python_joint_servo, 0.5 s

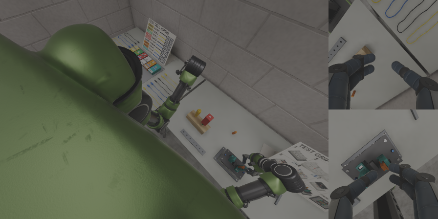R joints 16 -5 122 29 -103 115, 424 -290 159, -4 -18 -98, -52 -83 17, 19, tips 0 -19 146, 12 18 147, -12 18 147. L joints 4 11 129 -23 -105 -157, 492 292 301, 0 0 -100, 77 64 0, 29, tips 0 24 145, 12 -22 146, -12 -23 147. Torso joints 724. Base. Camera 73 46 888, 29 33 -90, 75 -66 0
right.servo_j([0.275, -0.089, 2.132, 0.503, -1.798, 2.006])
right.gripper.move(0.019)
right.move_thumb(0.000, -0.019, 0.146)
right.move_index(0.012, 0.018, 0.147)
right.move_middle(-0.012, 0.018, 0.147)
left.servo_j([0.075, 0.191, 2.260, -0.395, -1.827, -2.741])
left.gripper.move(0.029)
left.move_thumb(0.000, 0.024, 0.145)
left.move_index(0.012, -0.022, 0.146)
left.move_middle(-0.012, -0.023, 0.147)
torso.move(0.724)
base.move(0.000, 0.000, 0.000)

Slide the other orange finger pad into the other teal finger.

right.servo_j([0.006, 0.072, 1.982, 0.203, -1.938, 1.982])
right.gripper.move(0.020)
right.move_thumb(0.000, -0.018, 0.146)
right.move_index(0.012, 0.017, 0.147)
left.servo_j([0.076, 0.190, 2.262, -0.395, -1.828, -2.741])
left.move_index(0.012, -0.023, 0.146)
left.move_middle(-0.012, -0.023, 0.146)
